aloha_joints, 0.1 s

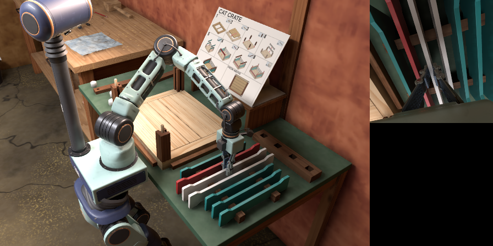R joints 158 -53 105 116 60 63 -81, 390 -236 59, 0 -1 -100, -1 -100 1, 10. Torso joints 363. Base. Camera -308 -958 1001, 46 67 -58, 83 -56 0
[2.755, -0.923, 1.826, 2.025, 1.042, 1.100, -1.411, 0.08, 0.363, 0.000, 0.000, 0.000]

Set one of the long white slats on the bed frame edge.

[2.752, -0.919, 1.821, 2.024, 1.036, 1.103, -1.408, 0.00, 0.363, 0.000, 0.000, 0.000]
